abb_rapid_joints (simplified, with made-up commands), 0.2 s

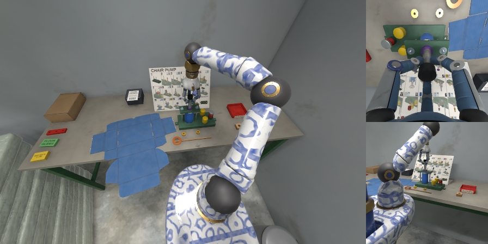R joints -132 -45 -98 86 -45 87 -23, 536 6 213, 1 0 -100, 54 84 1, 16, tips 0 -16 146, 14 8 146, -13 8 147. Torso joints 480. Base. Head -10 51. Camera 15 138 678, 61 -11 -78, -17 -99 0
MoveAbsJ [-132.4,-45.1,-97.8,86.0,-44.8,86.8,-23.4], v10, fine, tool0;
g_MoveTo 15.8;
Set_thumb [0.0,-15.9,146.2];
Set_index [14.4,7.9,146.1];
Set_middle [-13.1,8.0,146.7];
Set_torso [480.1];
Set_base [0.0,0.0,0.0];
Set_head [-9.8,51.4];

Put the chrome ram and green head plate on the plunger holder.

MoveAbsJ [-132.8,-43.6,-96.7,82.4,-43.4,90.3,-24.7], v150, fine, tool0;
g_MoveTo 0.8;
Set_thumb [0.0,5.1,135.2];
Set_index [-10.6,-6.1,129.1];
Set_middle [12.8,-8.1,127.7];
Set_head [-9.9,51.2];
